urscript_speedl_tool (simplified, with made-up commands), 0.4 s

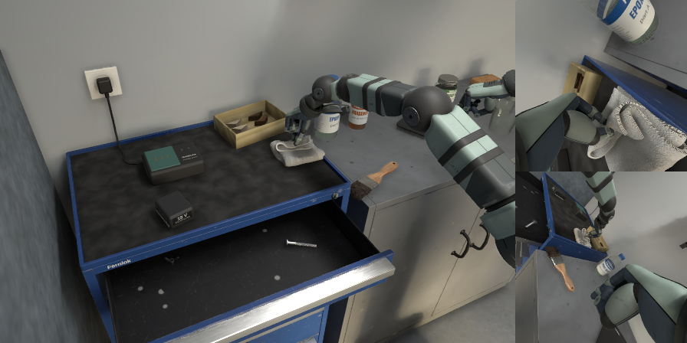R 536 525 906, -16 98 9, -86 -18 47, 0, tips 18 37 68, 15 40 105, 5 36 62, -8 34 56. L 107 643 981, -19 95 -25, 45 -14 -88, 0, tips 11 -29 105, 14 -44 106, 5 -38 53, -8 -36 47. Camera 806, 0 61 79, 100 0 0

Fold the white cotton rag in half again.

right: speedl(in_tool([0.000, 0.001, 0.000, 0.00, 0.00, 0.00]), a=5)
right: rq_move(255)
right: set_thumb([0.000, 0.000, 0.000])
right: set_index([0.000, 0.000, 0.000])
right: set_middle([0.000, 0.000, 0.000])
right: set_ring([0.000, 0.000, 0.000])
left: speedl(in_tool([-0.003, 0.002, -0.013, 0.00, 0.03, 0.00]), a=5)
left: rq_move(176)
left: set_thumb([-0.010, 0.130, 0.042])
left: set_index([-0.019, -0.134, 0.046])
left: set_middle([0.000, -0.001, 0.014])
left: set_ring([0.000, -0.001, 0.014])
